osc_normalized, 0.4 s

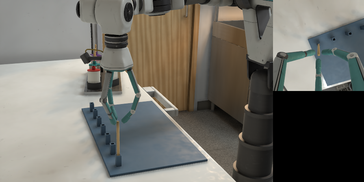R 631 159 1016, 0 0 -100, -81 -59 0, 20, tips 0 -16 200, 14 8 200, -14 8 200. Base. Camera 903 1022 1425, -33 -88 -34, -94 35 0

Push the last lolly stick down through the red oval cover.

[-0.002, -0.001, -0.071, 0.000, 0.000, 0.000, 0.78, 0.000, 0.000, 0.000, 0.000, 0.000, 0.000, 0.000, 0.000, 0.000, 0.000, 0.000, 0.000]
